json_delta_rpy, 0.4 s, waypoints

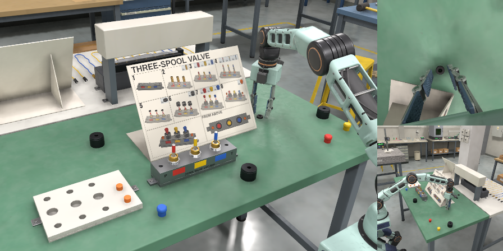R 669 -150 31, 1 0 -100, -87 -49 -1, 42. Base. Camera -267 750 695, 73 -46 -50, -52 -85 2

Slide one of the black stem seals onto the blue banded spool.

{"arm": {"position": {"x": 0.1, "y": 0.2, "z": -8.8}, "rotation": {"roll": 0.0, "pitch": -0.1, "yaw": 0.0}}}
